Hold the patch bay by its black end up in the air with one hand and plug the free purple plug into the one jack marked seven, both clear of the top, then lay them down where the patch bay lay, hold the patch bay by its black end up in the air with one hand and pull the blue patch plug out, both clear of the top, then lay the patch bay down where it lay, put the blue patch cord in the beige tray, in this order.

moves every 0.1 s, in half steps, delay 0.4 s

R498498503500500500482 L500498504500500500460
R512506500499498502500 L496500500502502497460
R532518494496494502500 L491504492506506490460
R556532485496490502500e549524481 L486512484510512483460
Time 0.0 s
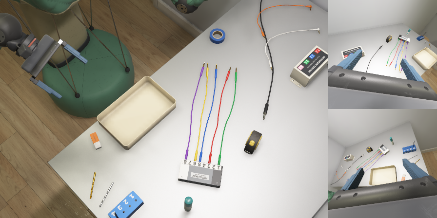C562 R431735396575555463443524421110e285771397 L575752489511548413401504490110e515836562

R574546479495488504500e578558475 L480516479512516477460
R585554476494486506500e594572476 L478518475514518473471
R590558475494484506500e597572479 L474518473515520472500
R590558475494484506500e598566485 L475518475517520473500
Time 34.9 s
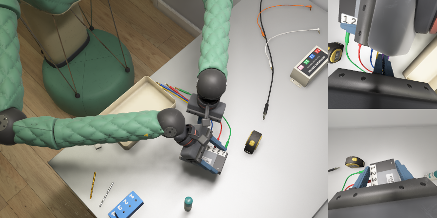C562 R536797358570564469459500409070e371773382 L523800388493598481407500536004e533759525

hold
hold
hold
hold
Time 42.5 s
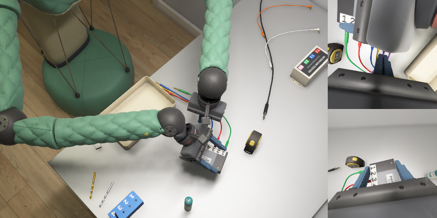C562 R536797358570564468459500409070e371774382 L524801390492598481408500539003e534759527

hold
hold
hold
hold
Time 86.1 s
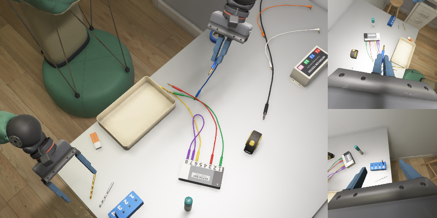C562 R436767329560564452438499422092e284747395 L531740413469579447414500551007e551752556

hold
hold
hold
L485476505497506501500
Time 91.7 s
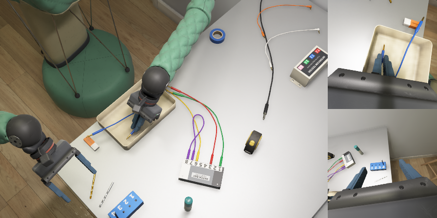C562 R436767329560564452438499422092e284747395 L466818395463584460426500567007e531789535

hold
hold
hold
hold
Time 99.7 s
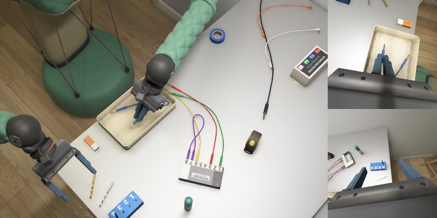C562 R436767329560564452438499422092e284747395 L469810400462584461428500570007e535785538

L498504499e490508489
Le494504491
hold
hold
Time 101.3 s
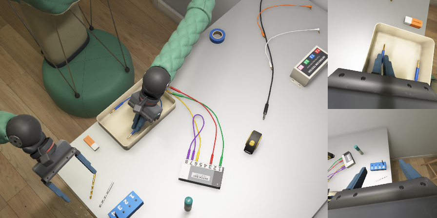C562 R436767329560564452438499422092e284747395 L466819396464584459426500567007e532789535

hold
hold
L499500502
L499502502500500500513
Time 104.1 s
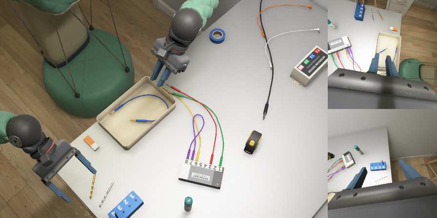C562 R436767329560564452438499422092e284747395 L487765411458584465434499575020e544763544

L501498503
hold
hold
L500496504
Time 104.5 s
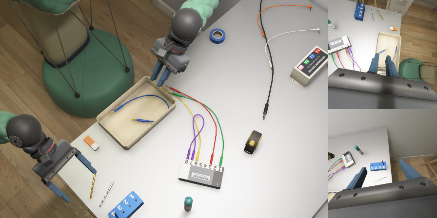C562 R436767329560564452438499422092e284747395 L487765411458584465434499575020e544763544

hold
hold
hold
hold
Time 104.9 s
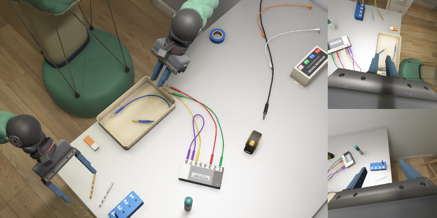C562 R436767329560564452438499422092e284747395 L487765411458584465434499575020e544763544

hold
hold
hold
hold
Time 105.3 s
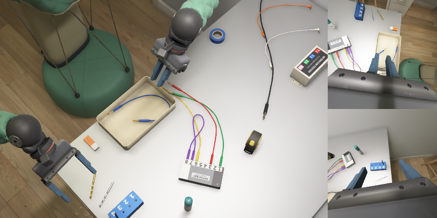C562 R436767329560564452438499422092e284747395 L487765411458584465434499575020e544763544

hold
hold
hold
hold
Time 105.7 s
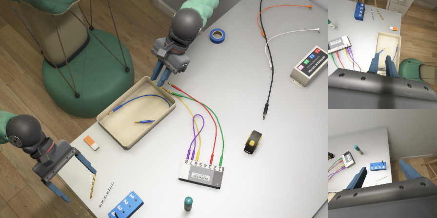C562 R436767329560564452438499422092e284747395 L487765411458584465434499575020e544763544

hold
hold
hold
hold
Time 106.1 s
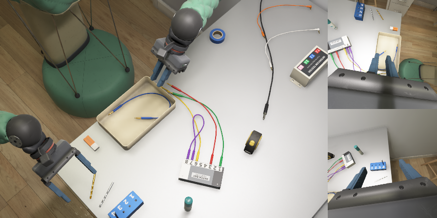C562 R436767329560564452438499422092e284747395 L487765411458584465434499575020e544763544

hold
hold
hold
hold
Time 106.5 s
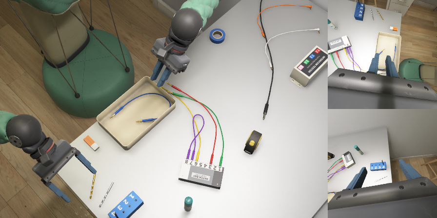C562 R436767329560564452438499422092e284747395 L487765411458584465434499575020e544763544

hold
hold
hold
hold
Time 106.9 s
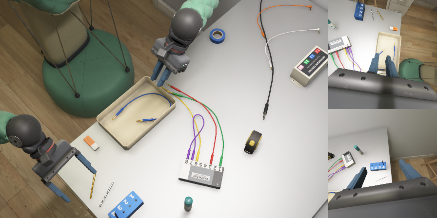C562 R436767329560564452438499422092e284747395 L487765411458584465434499575020e544763544

hold
hold
hold
hold
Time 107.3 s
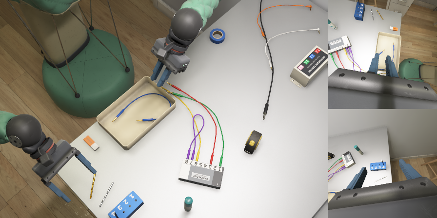C562 R436767329560564452438499422092e284747395 L487765411458584465434499575020e544763544

hold
hold
hold
hold
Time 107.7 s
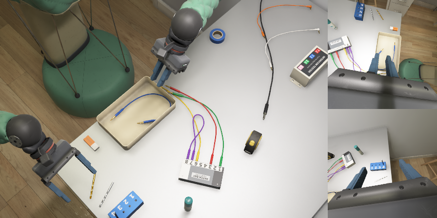C562 R436767329560564452438499422092e284747395 L487765411458584465434499575020e544763544

hold
hold
hold
hold
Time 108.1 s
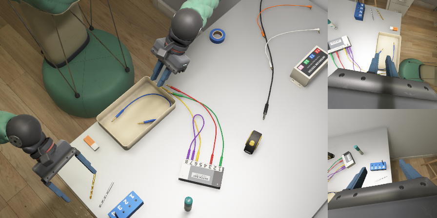C562 R436767329560564452438499422092e284747395 L487765411458584465434499575020e544763544

hold
hold
hold
hold
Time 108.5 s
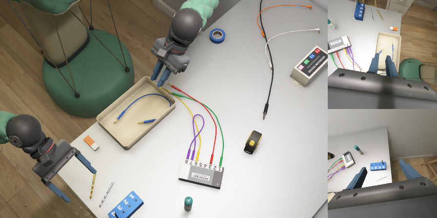C562 R436767329560564452438499422092e284747395 L487765411458584465434499575020e544763544

hold
hold
hold
hold
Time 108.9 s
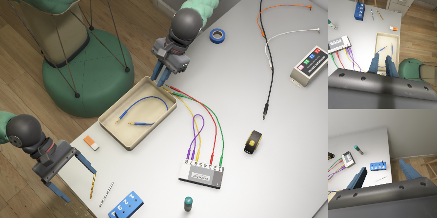C562 R436767329560564452438499422092e284747395 L487765411458584465434499575020e544763544

hold
hold
hold
hold
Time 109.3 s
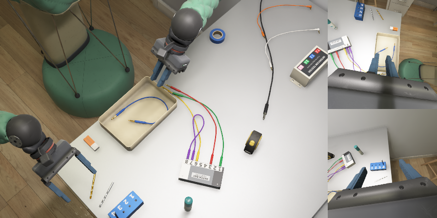C562 R436767329560564452438499422092e284747395 L487765411458584465434499575020e544763544

hold
hold
hold
hold
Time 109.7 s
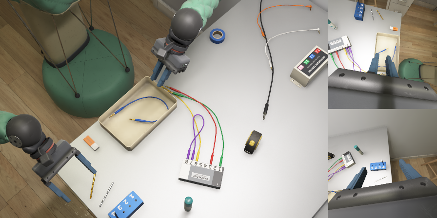C562 R436767329560564452438499422092e284747395 L487765411458584465434499575020e544763544

hold
hold
hold
hold
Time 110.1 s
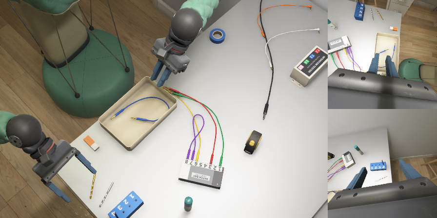C562 R436767329560564452438499422092e284747395 L487765411458584465434499575020e544763544

hold
hold
hold
hold
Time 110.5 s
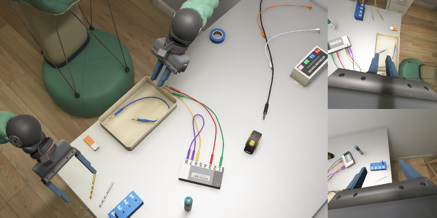C562 R436767329560564452438499422092e284747395 L487765411458584465434499575020e544763544

hold
hold
hold
hold
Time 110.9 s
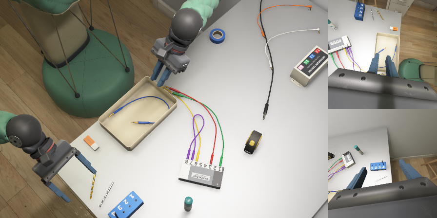C562 R436767329560564452438499422092e284747395 L487765411458584465434499575020e544763544

hold
hold
hold
hold
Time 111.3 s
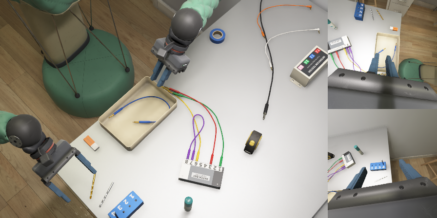C562 R436767329560564452438499422092e284747395 L487765411458584465434499575020e544763544

hold
hold
hold
hold
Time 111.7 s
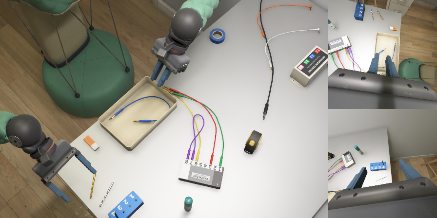C562 R436767329560564452438499422092e284747395 L487765411458584465434499575020e544763544

hold
hold
hold
hold
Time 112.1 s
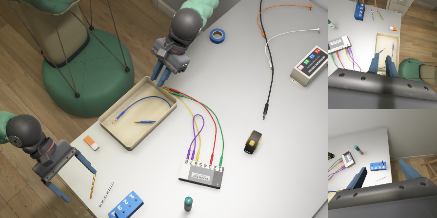C562 R436767329560564452438499422092e284747395 L487765411458584465434499575020e544763544

hold
hold
hold
hold
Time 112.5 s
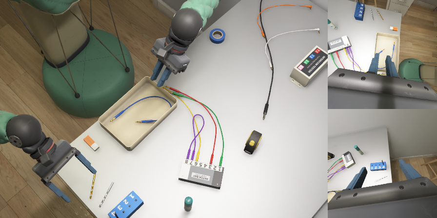C562 R436767329560564452438499422092e284747395 L487765411458584465434499575020e544763544

hold
hold
hold
hold
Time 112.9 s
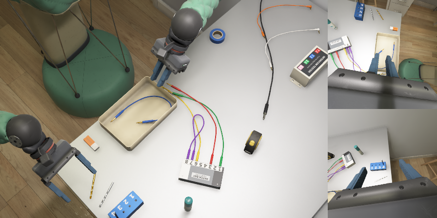C562 R436767329560564452438499422092e284747395 L487765411458584465434499575020e544763544

hold
hold
hold
hold
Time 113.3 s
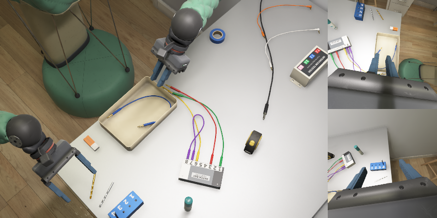C562 R436767329560564452438499422092e284747395 L487765411458584465434499575020e544763544

hold
hold
hold
hold
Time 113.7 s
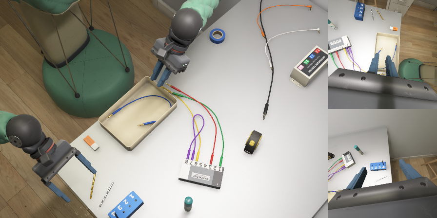C562 R436767329560564452438499422092e284747395 L487765411458584465434499575020e544763544

hold
hold
hold
hold
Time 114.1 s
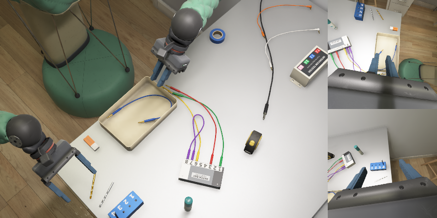C562 R436767329560564452438499422092e284747395 L487765411458584465434499575020e544763544

hold
hold
hold
hold
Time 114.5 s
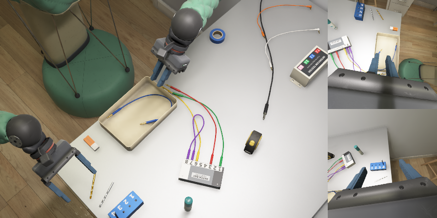C562 R436767329560564452438499422092e284747395 L487765411458584465434499575020e544763544

hold
hold
hold
hold
